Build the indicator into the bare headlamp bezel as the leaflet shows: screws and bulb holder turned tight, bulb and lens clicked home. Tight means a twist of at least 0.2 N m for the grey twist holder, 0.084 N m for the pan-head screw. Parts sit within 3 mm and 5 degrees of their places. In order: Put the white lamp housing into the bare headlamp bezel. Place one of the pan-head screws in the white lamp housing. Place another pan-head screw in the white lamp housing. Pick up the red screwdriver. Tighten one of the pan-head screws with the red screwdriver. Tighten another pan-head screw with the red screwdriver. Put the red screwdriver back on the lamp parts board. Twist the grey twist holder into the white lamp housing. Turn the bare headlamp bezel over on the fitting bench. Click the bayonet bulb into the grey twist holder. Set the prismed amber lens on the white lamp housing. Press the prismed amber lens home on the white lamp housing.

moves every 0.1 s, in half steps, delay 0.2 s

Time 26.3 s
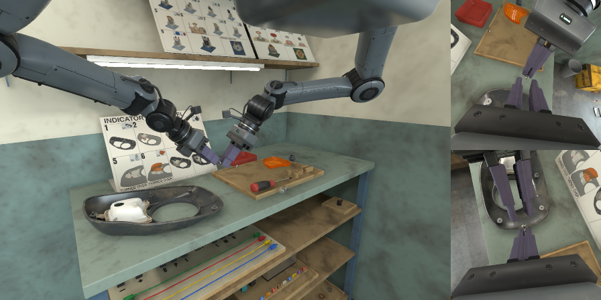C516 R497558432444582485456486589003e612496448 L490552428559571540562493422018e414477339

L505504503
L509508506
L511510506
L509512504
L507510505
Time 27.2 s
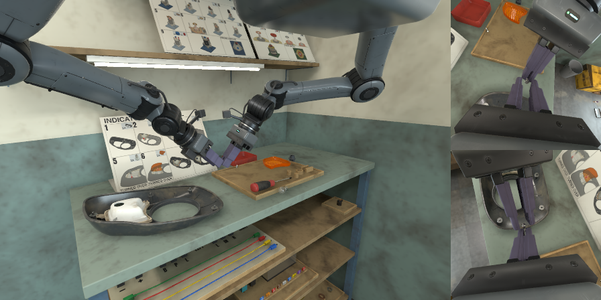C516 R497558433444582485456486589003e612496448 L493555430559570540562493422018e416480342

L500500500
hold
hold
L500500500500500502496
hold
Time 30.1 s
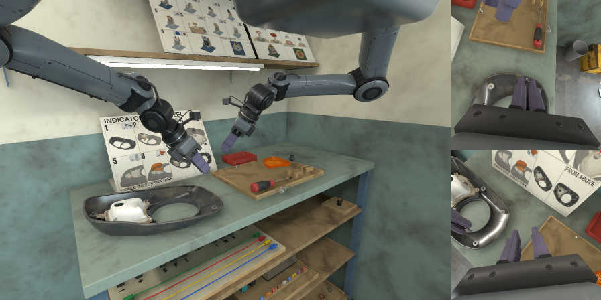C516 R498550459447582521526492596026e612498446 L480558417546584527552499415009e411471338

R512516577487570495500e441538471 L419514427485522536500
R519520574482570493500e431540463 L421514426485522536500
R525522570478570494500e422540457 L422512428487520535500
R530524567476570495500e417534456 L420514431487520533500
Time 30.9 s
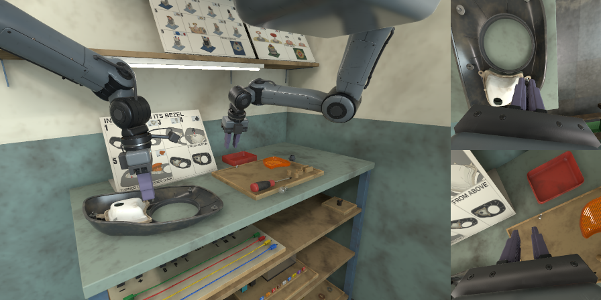C516 R506558492489594532597504523026e582511432 L447565387504600501525500403009e406462333

R521538541483544495500 L500546498
R512550526491526498500 L500536500
R505556513498510498500 L500524500
R504550507
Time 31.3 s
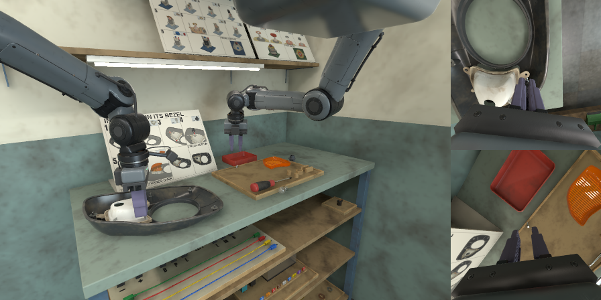C516 R511566502502598519599501484026e574508437 L445575385501600500523500403009e408467334

R501532506 L500502500
hold
hold
hold
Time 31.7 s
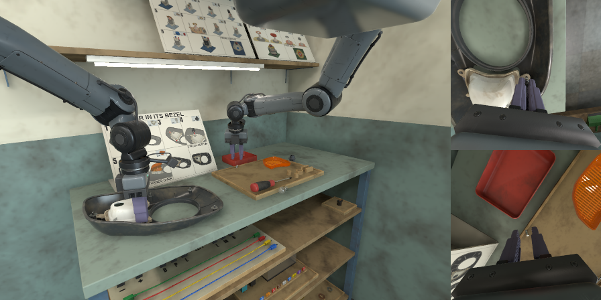C516 R512575503504598519598500482026e576506440 L446577385501600500523500403009e408467334

hold
hold
R500502500500502500500
hold
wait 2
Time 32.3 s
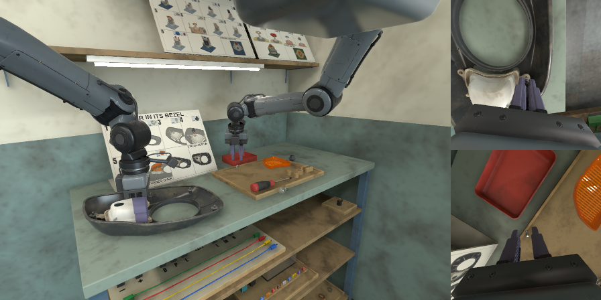C516 R512575503503598519598500481026e576506440 L446577385501600500523500403009e408467334

L498504500
L498510498
L500510498
L502506500
L500506500
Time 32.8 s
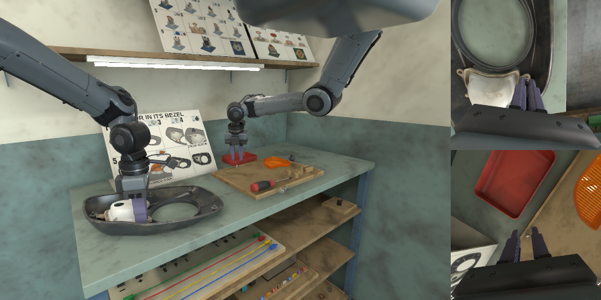C516 R512575503503598519598500481026e576506440 L445579385501600500523500403009e409468334

hold
L500502500
hold
hold
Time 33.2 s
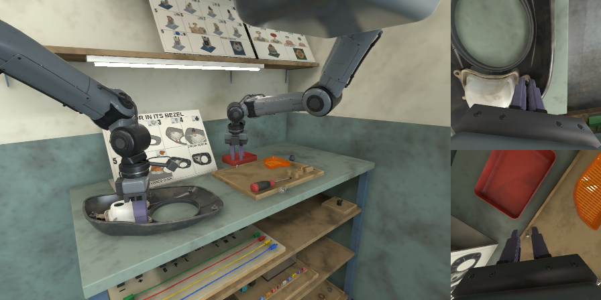C516 R512575503503598519598500481026e576506440 L445580385501600500523500403009e409468334

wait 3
L498500498
L498504498
L498506498
L500506498
L500506500
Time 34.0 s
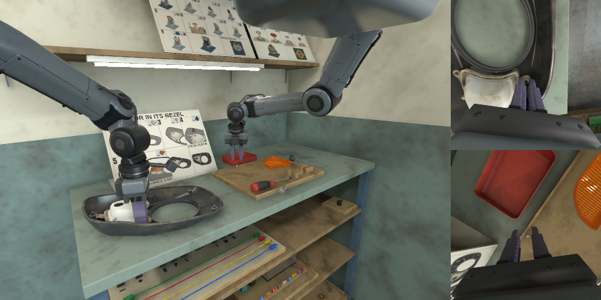C516 R512575503503598519598500481026e576506440 L445580385501600500523500403009e409469334

hold
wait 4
R500502500494496501493
R498508502488490502500 L500506500
R499514506482486502500
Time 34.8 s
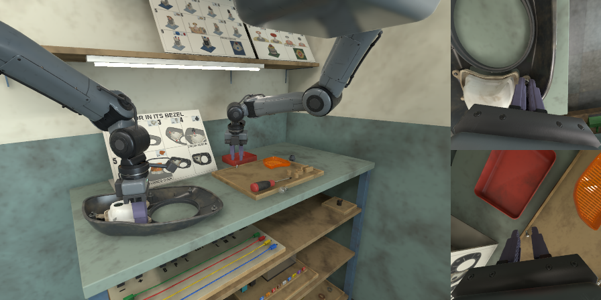C516 R512576503502599516599500483026e575506440 L445580385501600500523500403009e409469334

R499518506478484503500
R499518504482486504494
R500516500490492502500
R500516500496496501500
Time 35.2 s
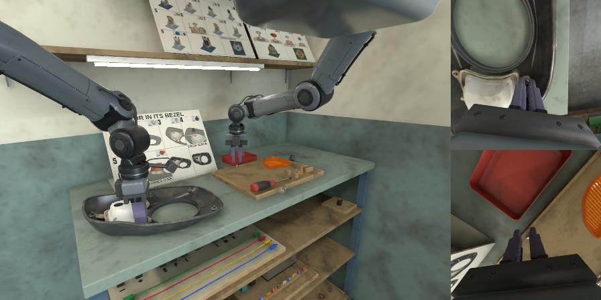C516 R511579504500600504600500493013e569501445 L445580385501600500523500403009e409469334

R500516500
R502514502
R500512502
R500506500
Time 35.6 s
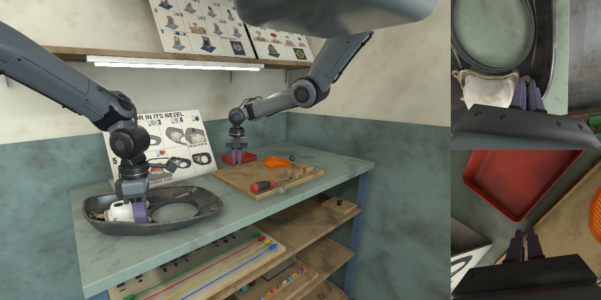C516 R511583504499600502600501495013e568500446 L445581385501600500523500403009e409469334

hold
hold
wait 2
R500502500500500498495
R500500500
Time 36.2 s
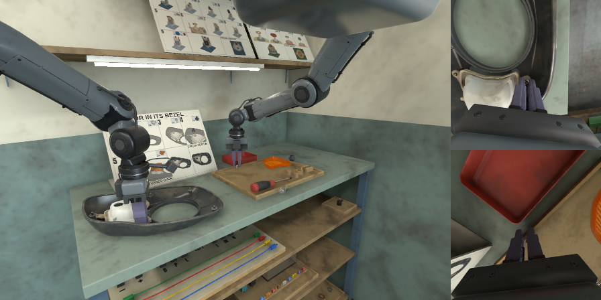C516 R511583505499600502600501495013e568500446 L445581385501600500523500403009e409469334

R500500500500500500500
R500500500500500500497
R502500500500500500497
hold
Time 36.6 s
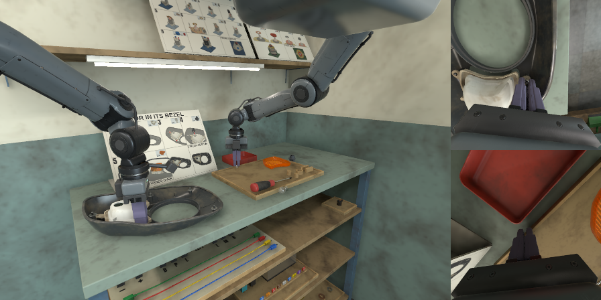C516 R511583504500600502600500495003e568500447 L445581385501600500523500403009e409469334

hold
hold
R500500500500500500504
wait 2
R500488500 L500504500500500500507
R500472500
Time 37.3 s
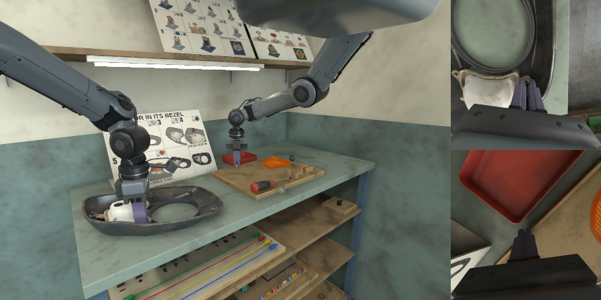C516 R511583504500600502600500495003e568500447 L445581385501600500523500403009e409469334

R500450500
R499434496502500502500
R501432484515502511500
R502438469526504519500
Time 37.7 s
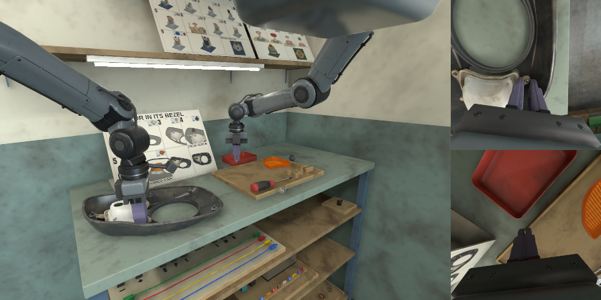C516 R511573504499600503600501495003e568502444 L445581384501600500523500403015e409469334

R504444458536506525500 L502498498
R500448453539504533500 L502488498
R498450443539500539500 L502478500
R492450432533492550500 L500466502
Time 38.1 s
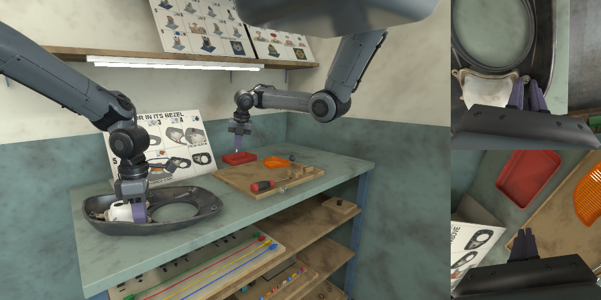C516 R511560496481594528598521494003e587512430 L445580384501600500523500403016e409468334

R488452425525480562500e674466464 L503454504500498498503
R488458425516470566500 L515438511502492489500
R488462431510464565500 L529434521503484477500
R488460435505462564500 L549450537508474460500e494484479
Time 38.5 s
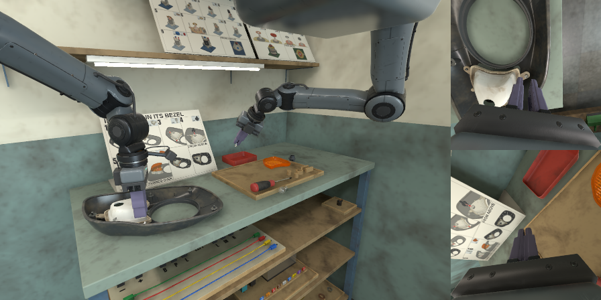C516 R510550481442572538580559512003e622507423 L447569385504600501526500403016e407464331

R492460434505460562500 L566472552511466447500e497496474
R496462431505460562500 L573480556512464440500e503512473
R498462433503462563500 L571478557512462438500
R501464436502464559500 L569476557514462438500
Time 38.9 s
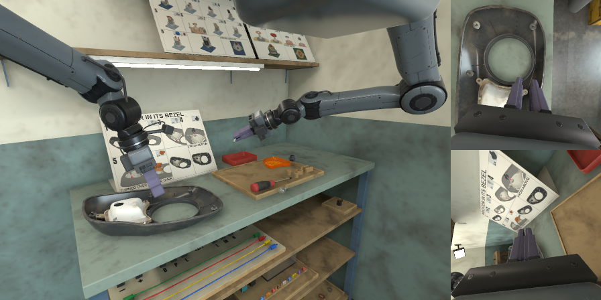C516 R508540465406529515533589533003e635502415 L461560397542589515549492413019e406463326

R503466444503468553500 L569474559514460440500
R504476460502478538500 L568474559514460440500
R501486477501486524500 L566474560514460438500
R501494487500492512500 L564474560514460438500
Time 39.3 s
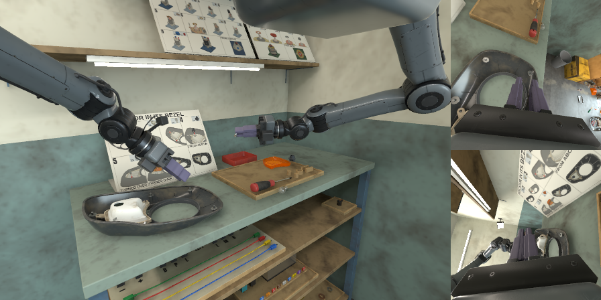C516 R508534455400498496497593537003e635502415 L474555408567565537564476427019e409470321

L563472558514460440500
L561472557514460440500
L559474557514460438500
L557474558514460438500
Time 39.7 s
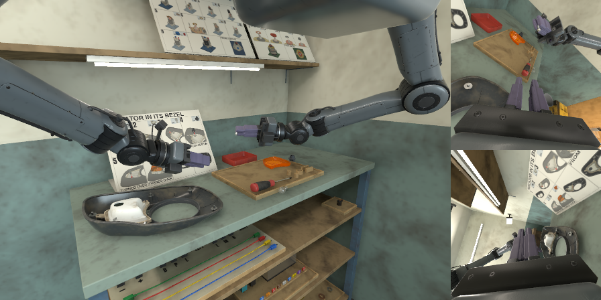C516 R508533453401493493491592537003e634502416 L488549421573527562566452442019e418485317

L555474558512460440500
L551474557512460440500
L548474553512458440500
L545478548511460443500
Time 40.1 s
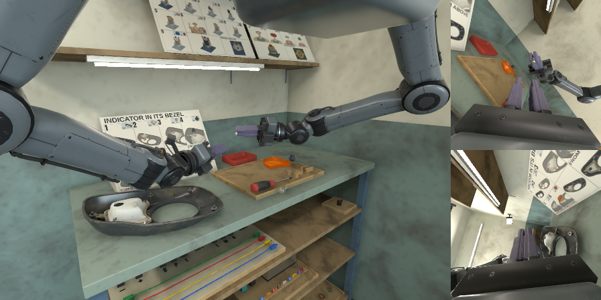C516 R508533453401493493491592537003e634502416 L499543434556490582554429454019e437504317

L540482543510466449500
L529488531507476464500
L518494519504484479500
L506498507502492489500
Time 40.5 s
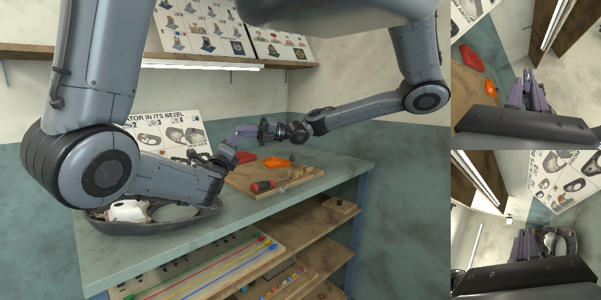C516 R509533453401493493491592537003e634502416 L508538444526467591534415459019e464517318

hold
L500502500
hold
hold
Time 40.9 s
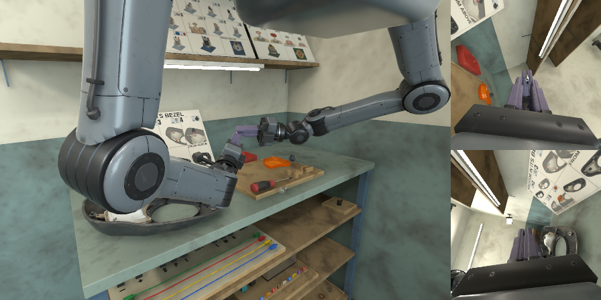C516 R508533453401493493491592537003e634502416 L508538444523465591533415459019e468518319

hold
hold
L503498504500492498500
L506498507501484494500
L512496510502472489500
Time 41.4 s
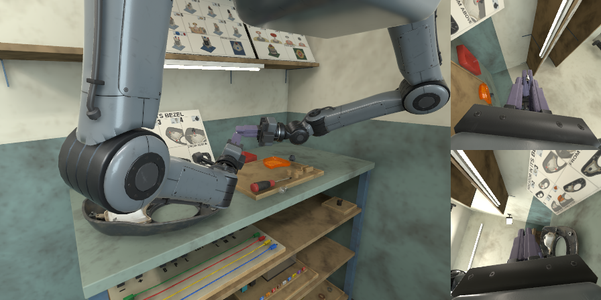C516 R508533453401493493491592537003e634502416 L508538445520465592533414460019e469518319

L513494512503464487500
L511496512502470489500
L505496513501480494500
L499494515501490496500
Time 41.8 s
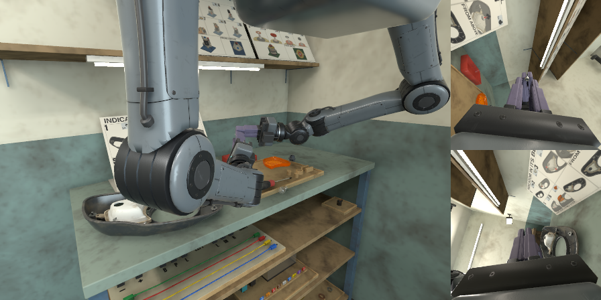C516 R509533453401493493491592537003e634502416 L511537447497463593534412466019e486520320

L499494513
L500494508
L501498504500500500496
hold
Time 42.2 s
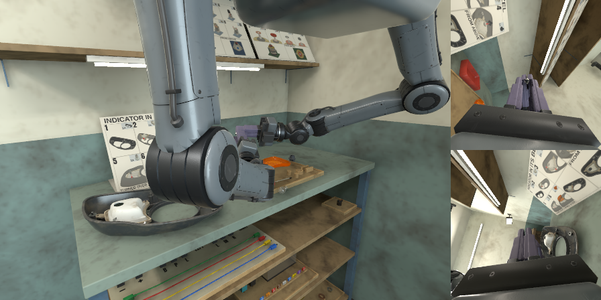C516 R508533453401493493491592537003e634502416 L511536449493463592534412467019e490520323

hold
L500500498500500500496
hold
L500500500500500500497
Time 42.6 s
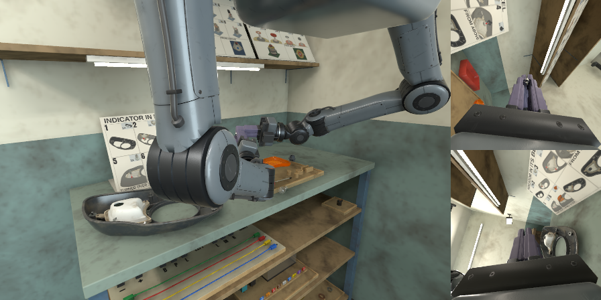C516 R508533453401493493491592537003e634502416 L511536450493462592534412467010e490520323

hold
hold
hold
hold
R500500500500500500514
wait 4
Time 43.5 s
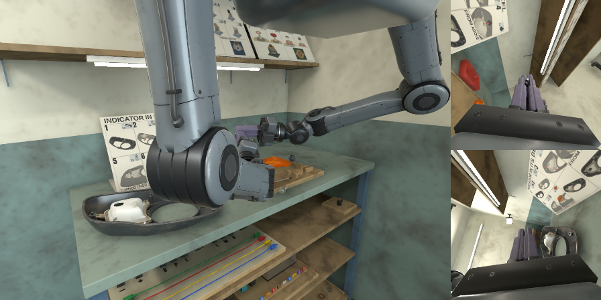C516 R508533453401493493491592537003e634502416 L511536450493462592534412467009e490520323

hold
hold
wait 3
R508502500
R523502501
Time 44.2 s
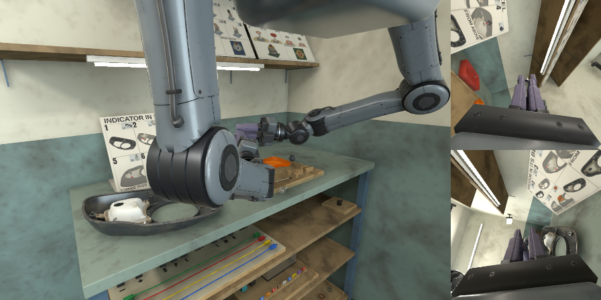C516 R508533453401493493491592537017e634502416 L511536450493462592534412467009e490520323

R539504500504498499518
R551510500509494496500
R548518496520484490500 L491502498497498496500
R535528493535474482500 L478506494492494491500
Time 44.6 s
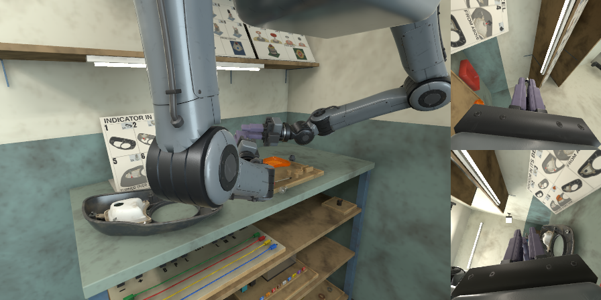C516 R516534453401495491491591540017e639498417 L511536449493462592534412467009e490520323

R524534489545466478500 L454512485486488482500
R522538487548462478500 L427518474475482470500
R524540489550462475500 L409524466469476461500
R527542490552462475500 L398528460466472456500
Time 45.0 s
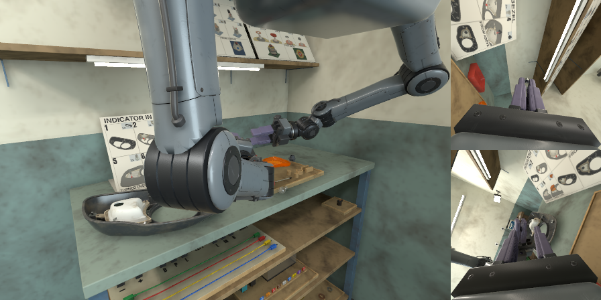C516 R523541451406515469491576565035e641488432 L501538446480475595523405480009e491519315

R529542492552460475500 L395530458464470454500
R529540494550460475500 L395530457462470455500
R529540494550462475500e485482534 L395530457462470455500
R530540496550462475500 L399530456464470454500
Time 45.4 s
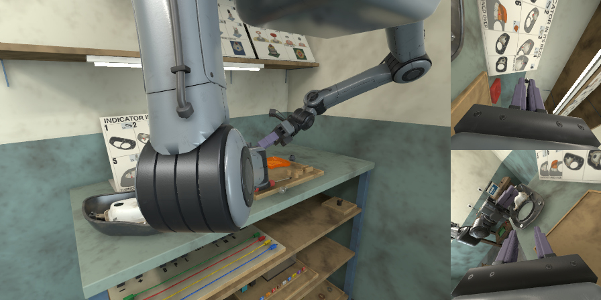C516 R529551449423546456480548585035e639480445 L478545437457511590491401508009e494517303

R528540496550462475500 L401530455464470454500
R529538500552462475500 L402530453464470454500
R527536503550464475500 L402530453462472455500
R525532501545466478500 L404530451462472455500
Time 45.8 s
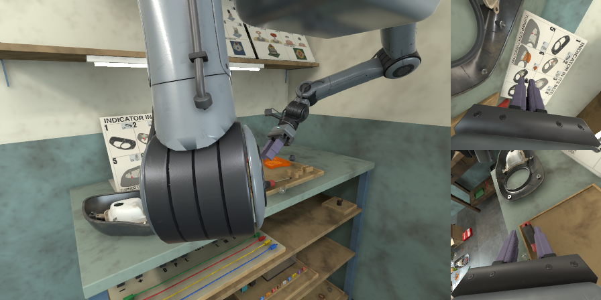C516 R536560449447575461460518590035e636478450 L456551427450550571454415527009e496516302

R518524500533474483500 L406528450462470455500
R513514501522484487500 L410528449462470455500
R507508503513490493500 L412526451462472455500
L412524451464472454500
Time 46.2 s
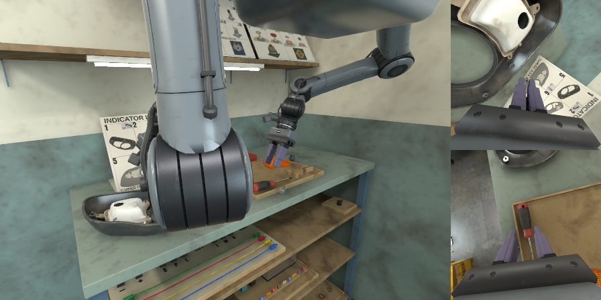C516 R540565449464590474444501583035e633478452 L436558415460582542423446533009e491519313

L412522451464470454500
L415522452462472455500
R500500500 L426524460468476462500
L449532470478482474500
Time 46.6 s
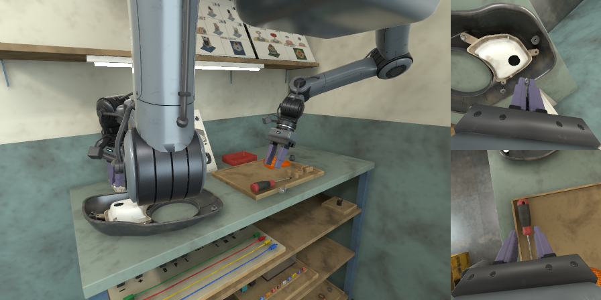C516 R540565449465590476442500582035e633478452 L417563405487598511404484523009e474519329

L474544481487490484500
L490550492492496493500
L498548498
L500542500500500500500
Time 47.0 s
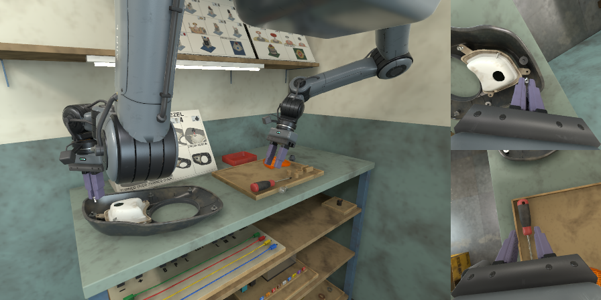C516 R540565449465590476442500582035e633478452 L409573400500600499401500515009e469517337

L500528500
L500512500
hold
hold
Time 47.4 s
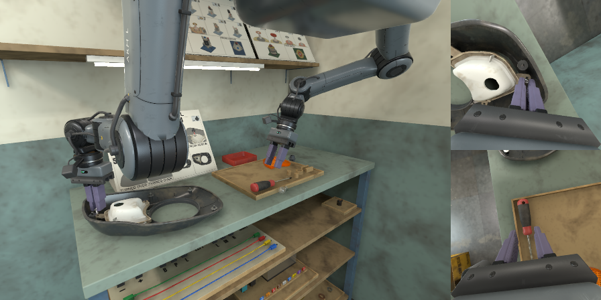C516 R540565449465590475442500582035e633478452 L409578400501600499401501515009e471517340

hold
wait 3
L498502502
L499506504
L499506504
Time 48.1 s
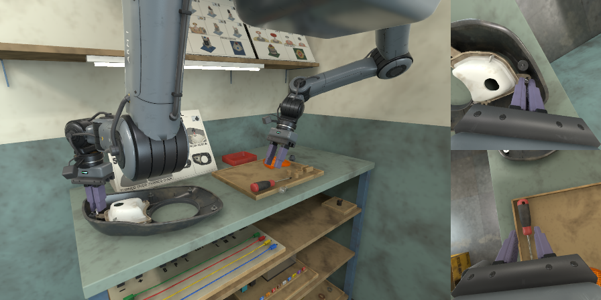C516 R540565449465590475442500582035e633478452 L409578400500600499401500515009e471517340

L500506502
L500506500
hold
hold
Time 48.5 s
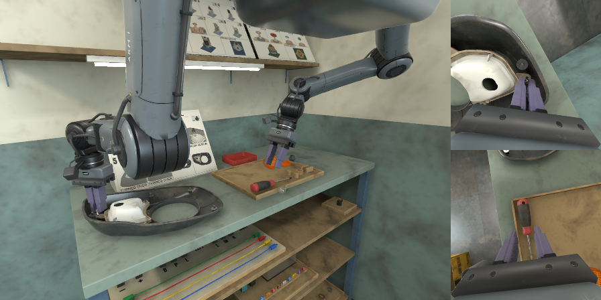C516 R540565449465590475442500582035e633478452 L409579401500600499401500515009e472517341

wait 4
L500500500
L500496500
L500492500
L500492498
L500494498
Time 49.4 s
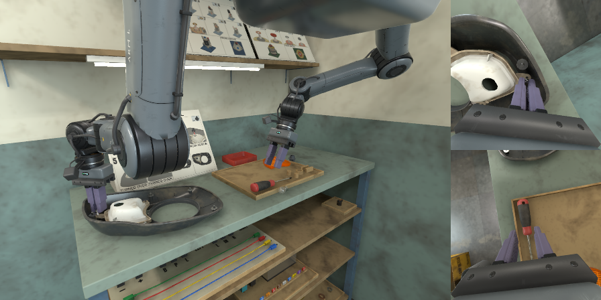C516 R540565449465590475442500582035e633478452 L409578401500600499401500515009e471517340

hold
hold
hold
hold
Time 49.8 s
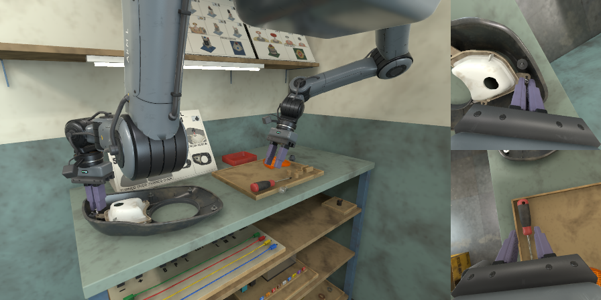C516 R540565449465590475442500582035e633478452 L409577401500600499401500515009e471517340

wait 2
L502504502
L503508504
L502508502
L500506500
L500506500
L500506500
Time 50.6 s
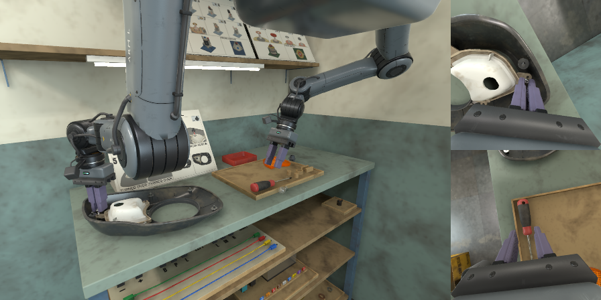C516 R540565449465590475442500582035e633478452 L410579401500600499401500515009e472517341

hold
hold
hold
hold
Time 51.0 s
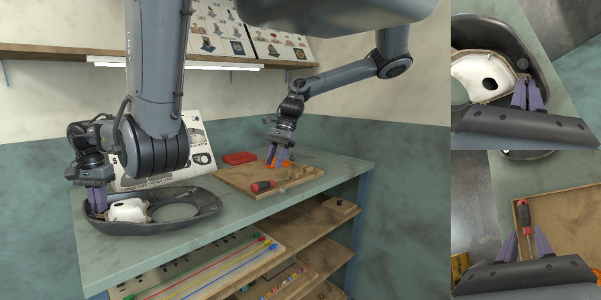C516 R540566449465590475442500582035e633478452 L409579401500600499401500515009e472517341

hold
L502502500
L502498500
L500494500
L500490498
hold
L500498500
hold
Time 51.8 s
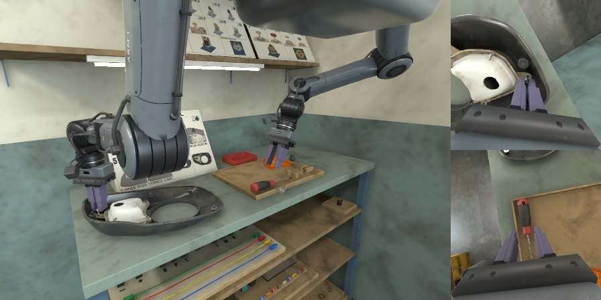C516 R540565449465590475442500582035e633478452 L409578401500600499401500515009e471517340

hold
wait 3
L500504500
L498506500
L498508502
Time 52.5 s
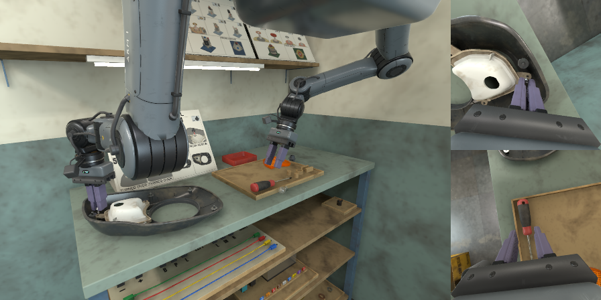C516 R540565449465590475442500582035e633478452 L409578401500600499401500515009e471517340

L498506500
L500504500
L500504498
hold
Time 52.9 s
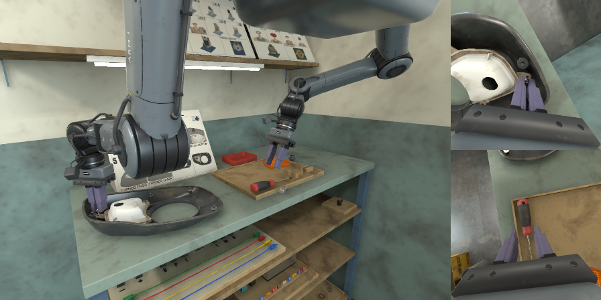C516 R540565449465590475442500582035e633478452 L409579401500600499401500515009e472517341

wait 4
L500500498
L500496498
L500492500
L500492500
hold
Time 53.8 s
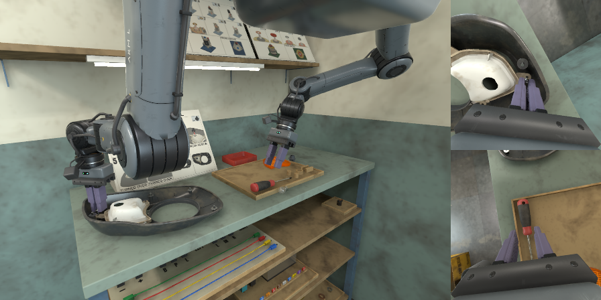C516 R540565449465590475442500582035e633478452 L409578401500600499401501515009e471517340

L500498500
hold
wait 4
L502504500
L502508498
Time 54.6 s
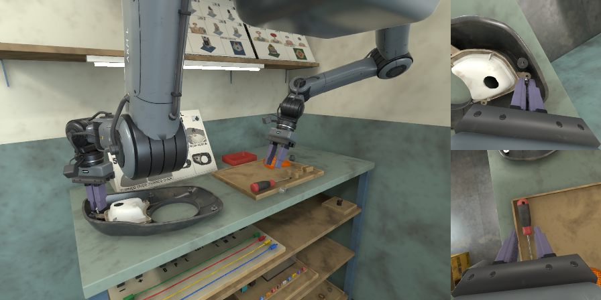C516 R540565449465590475442500582035e633478452 L409578401500600499401500515009e471517340

L502508498
L500506498
L500506498
hold
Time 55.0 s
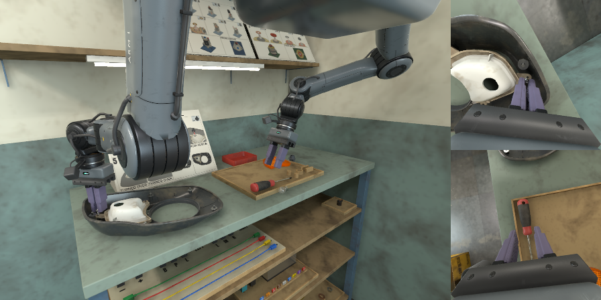C516 R540565449465590475442500582035e633478452 L409579401500600499401500515009e472517340

L500504500
hold
hold
hold
hold
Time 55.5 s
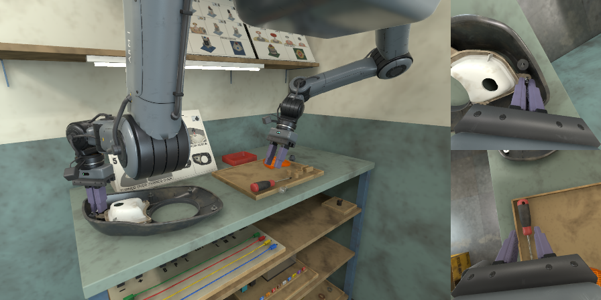C516 R540566449465590475442500582035e633478452 L409579401500600499401500515009e472517341

L500500498
L500496498
L500492500
L500492500
L500494500
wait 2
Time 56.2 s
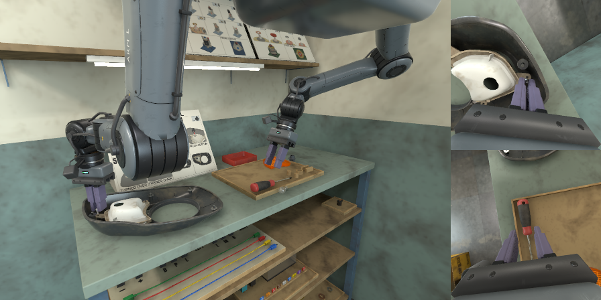C516 R540565449465590475442500582035e633478452 L409578401500600499401500515009e471517340

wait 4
L500504502
L500508502
L498508502
L498506500
